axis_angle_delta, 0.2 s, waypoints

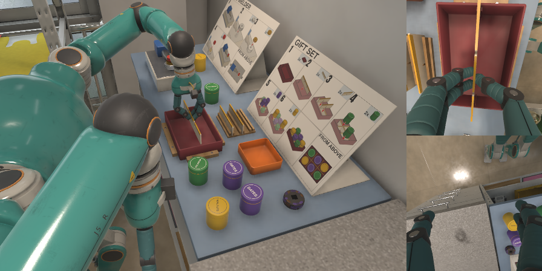R 292 -294 1071, 0 0 -100, 0 100 0, 126, tips 0 -75 146, 12 74 147, -12 74 147. L 409 207 939, 9 -3 -100, -98 -17 -8, 0, tips 0 8 145, 12 -7 146, -12 -7 146. Base. Camera 338 -568 1517, 11 75 -65, 99 -14 0

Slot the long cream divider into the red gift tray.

right position: 0.0 0.0 0.0
left position: -0.1 -0.1 0.0; rotation: 0.00 0.00 1.00 1.0; thumb: 0.0 -2.0 -1.1; index: 0.0 1.6 -0.8; middle: 0.0 1.6 -0.8
base: 0.0 0.0 0.0
